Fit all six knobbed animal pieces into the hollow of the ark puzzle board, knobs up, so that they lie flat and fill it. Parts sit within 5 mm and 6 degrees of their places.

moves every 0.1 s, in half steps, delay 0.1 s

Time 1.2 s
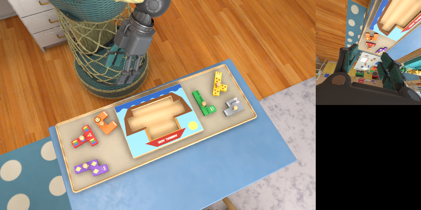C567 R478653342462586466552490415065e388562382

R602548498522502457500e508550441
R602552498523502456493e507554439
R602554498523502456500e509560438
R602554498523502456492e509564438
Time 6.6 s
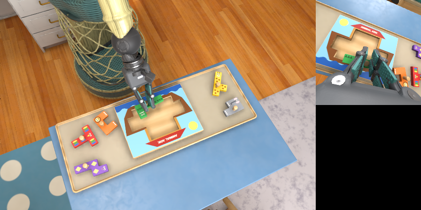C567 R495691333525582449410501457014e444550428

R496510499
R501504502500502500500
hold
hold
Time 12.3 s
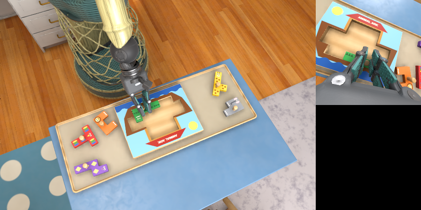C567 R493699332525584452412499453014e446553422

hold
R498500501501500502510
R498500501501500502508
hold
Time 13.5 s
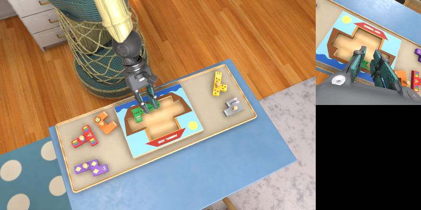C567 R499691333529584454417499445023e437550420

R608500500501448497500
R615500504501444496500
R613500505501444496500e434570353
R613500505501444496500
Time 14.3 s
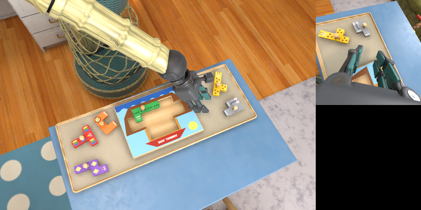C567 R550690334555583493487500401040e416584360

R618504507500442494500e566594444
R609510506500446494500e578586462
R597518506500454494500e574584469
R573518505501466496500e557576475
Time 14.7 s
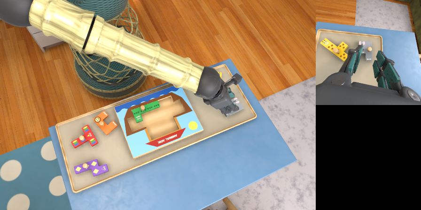C567 R573692335556582515526499403040e431603351

R542514505499480498500
R518508503499490498500
hold
hold
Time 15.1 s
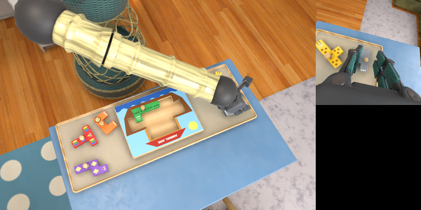C567 R579694335554582520536499407040e436609350

R501500502
hold
hold
R503506503
R506512504
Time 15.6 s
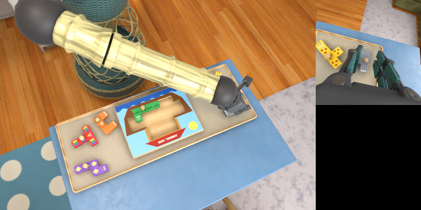C567 R579694335555581520536499407040e436610349

R510520505
R511526507
R508524506
R503516503
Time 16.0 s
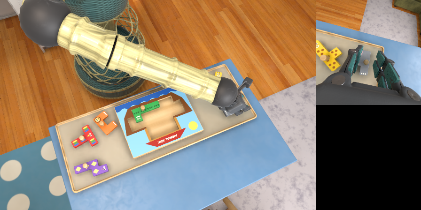C567 R581699337554581520536499407040e439612349

R500506500
R500502500
R500500500500500500460
hold
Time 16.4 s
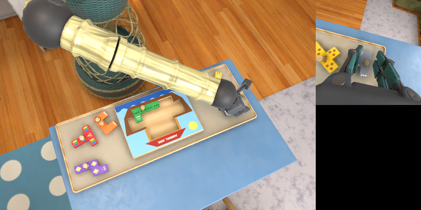C567 R581700336555581520536499407040e439612349

hold
hold
hold
hold
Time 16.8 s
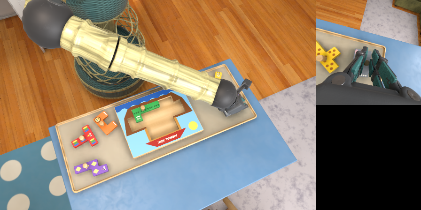C567 R581700336555581520536499407014e439612349

R501500502
Re491518486
Re482534477
Re480542473
Re480546473
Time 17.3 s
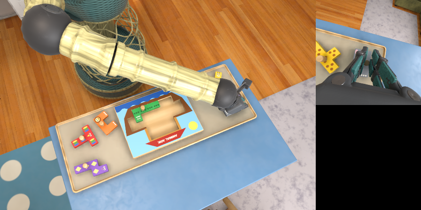C567 R581700337554582520535499406014e436618345

Re481548475
Re482550477
R501500502e484550478
Re484552478
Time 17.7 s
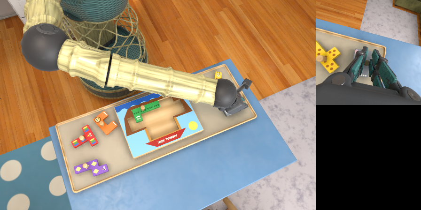C567 R581700337554582520535499407014e434626341

R501502502e485554480
Re490554482
R501498502e489552485
R498486501500502500500e489526491
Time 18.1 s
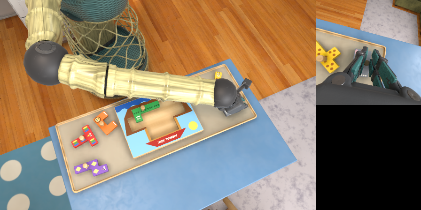C567 R581700337554582520535499406014e431637337

R492470501500508500500
R475450502500520500500
R456440502500534500500
R439452501500546500500e434418509
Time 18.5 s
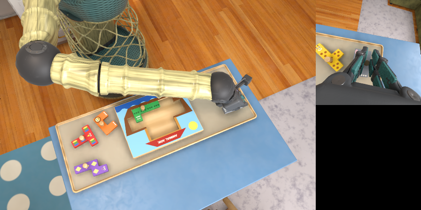C567 R576691336557581511521499402014e423631337

R430472500500552500500
R428490499501554502500
R428496499501556502500e454410532
R427498501501556502500e465422533
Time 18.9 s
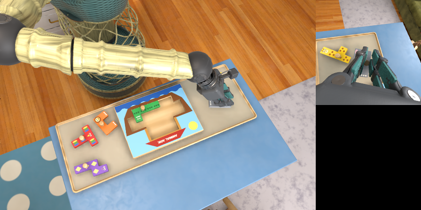C567 R560687336558581488481499402014e410612341

R426500499501558502500e471428535
R426500499501558502500e480436534
R426500499501558502500e485446530
R428500499501558502500e490454528
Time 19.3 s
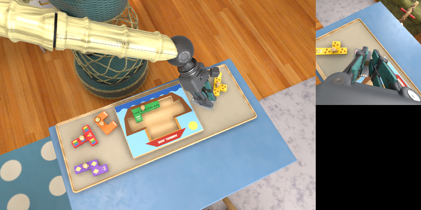C567 R544687336548581466442500419014e404599348

R426502499501558504500e496460527
R427506501499558504500e501466523
R429512501499556504500
R437524500499550503500
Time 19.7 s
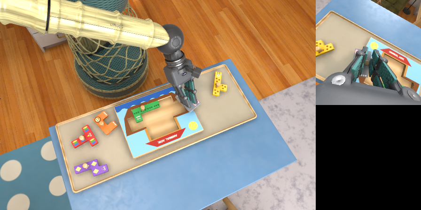C567 R530688336532581451416500445014e402593352

R448530501501542502500e523476520
R466526501501528502500e522482516
R486516503501514502500
R496510501501506502500
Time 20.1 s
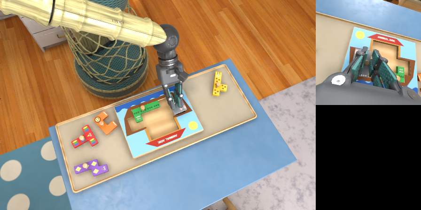C567 R520694336519581445405500468014e405588355

hold
hold
R501498502
hold
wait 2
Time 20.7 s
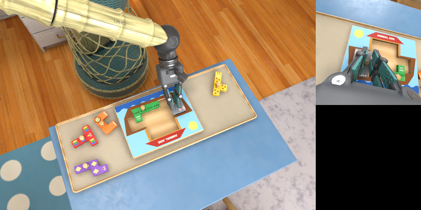C567 R520695336517581445405500470014e406588356

R500498500
R499498498
R499500498
R500504500
R501506502
R501508502
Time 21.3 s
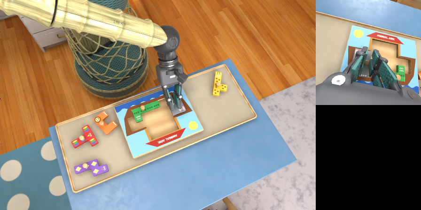C567 R520695336517581445405500470014e406588355

R501510502
R500510500
R500510500
R501510502
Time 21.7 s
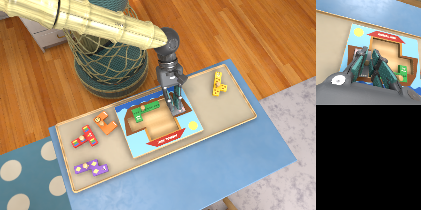C567 R520697336517581445405500470014e407589355

hold
hold
hold
R503500501500498500510
R503500501500498500508
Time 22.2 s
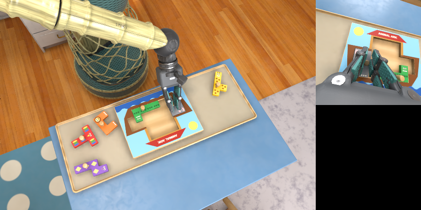C567 R520698336517581444405500470014e408589355

R500500500500500500500
hold
R500494500
R501486502
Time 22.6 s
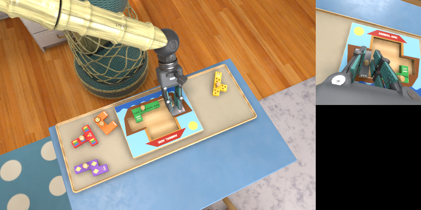C567 R520698336517581445405500469023e408589355

R508474504500494500500
R518464509500484500500e484494501
R531466517500472500517e482500497
R546480523500460500500e487506494
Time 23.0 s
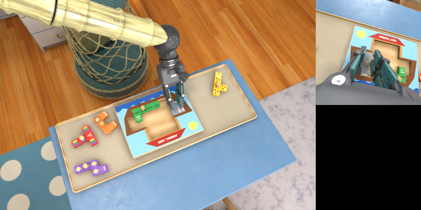C567 R522693337520581446407500464023e405588356

R554492529500450500500e492514490
R559496531500446500500e495520485
R559498533500444500500
R559500533502444499500
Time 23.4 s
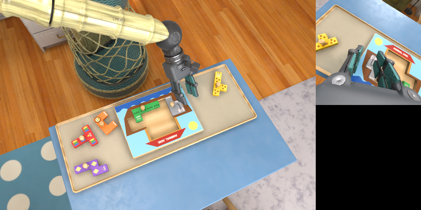C567 R533690343537582456424499435040e404590354

R559500533502444499500
R557500532499444498500e507536477
R557500532499444498500e510544473
R559500531502444499500e515550470
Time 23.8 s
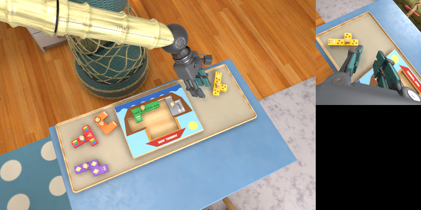C567 R545690350551582474457498410040e406596350

R559502533502444499500e521560468
R559506533502444499500e526572464
R552512531502450499500e530576465
R546516525502456499500e532572470
